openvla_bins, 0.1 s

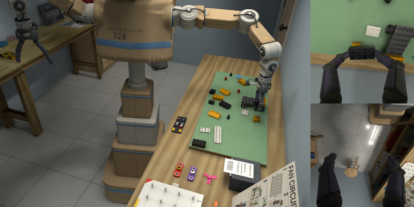R -524 -187 1131, 0 82 57, 99 7 -10, 126, tips 0 -74 146, 0 74 147. L 538 7 1371, 0 82 57, 17 -56 81, 56, tips 0 36 146, 0 -37 146. Base. Camera 892, 0 -82 -57

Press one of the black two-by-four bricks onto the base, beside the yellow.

128 128 128 128 128 128 255 128 128 128 128 128 128 135 117 144 128 134 132 85 128 128 128 128 128 128 128 128 128
